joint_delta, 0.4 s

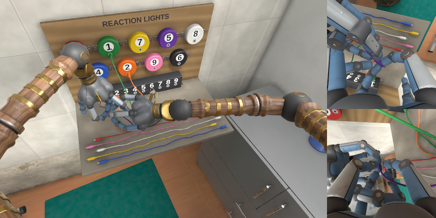R joints 34 65 -100 108 23 -26 -92, 711 177 172, 48 81 -35, -73 15 -66, 27, tips 0 -23 179, 23 0 179, 0 23 179, -23 0 179. L joints 44 78 -84 88 89 -93 10, 731 208 161, -10 -16 -98, -84 54 0, 7, tips 0 13 162, 116 0 177, 0 -13 162, -116 0 177. Torso joints 394. Base. Camera 169 184 821, 60 -24 -77, -33 -94 4

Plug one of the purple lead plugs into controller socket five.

R500500500501500499500488t500507500i493500500m500493500r507500500 L500500500500500500500493t500493495i501500499m500511492r500500500 B500500500
